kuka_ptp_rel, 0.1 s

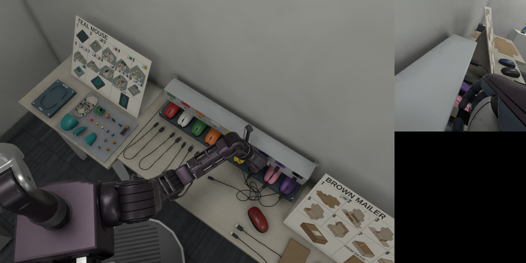R joints 19 10 66 90 -41 -74 78, 258 -606 133, 28 -29 -92, -76 -65 -2, 7, tips 12 25 90, 15 52 92, 5 36 54, -8 34 49, -16 30 49. Torso joints 798. Base. Camera -133 -266 1293, 43 -9 -90, -17 -99 2

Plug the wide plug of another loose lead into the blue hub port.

PTP_REL {A1 -0.63, A2 -0.64, A3 0.04, A4 1.24, A5 0.47, A6 0.06, A7 -0.63}
GRIP(13.8)
